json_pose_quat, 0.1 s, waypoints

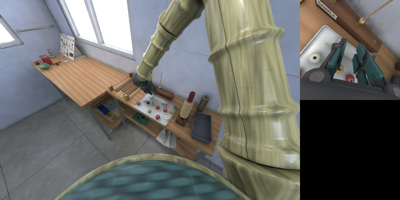R 739 -95 106, 39 -44 -81, -39 -87 29, 26. Head -6 46. Camera 130 -8 641, 69 -7 -72, -10 -99 0
{"arm": {"position": [0.739, -0.095, 0.106], "rotation": [0.196, 0.938, -0.156, 0.242], "gripper": 0.026}, "head": [-0.100, 0.800]}

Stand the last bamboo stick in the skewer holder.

{"arm": {"position": [0.717, -0.091, 0.109], "rotation": [0.210, 0.962, -0.071, 0.158]}, "head": [-0.090, 0.800]}
